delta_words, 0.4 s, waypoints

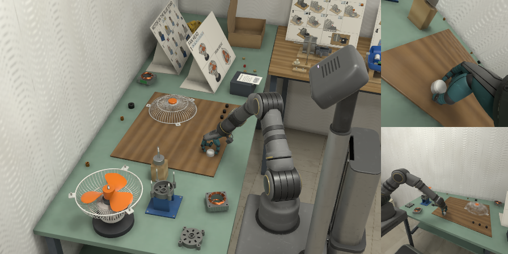R 72 1270 1569, 0 100 0, -95 0 32, 25, tips 13 14 104, 13 65 105, 5 37 63. Base. Camera 1297, -1 59 81, 100 1 0

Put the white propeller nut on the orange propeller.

R down 4 tipaway 0 close 8t500504500i500494500m500500500 B500500500
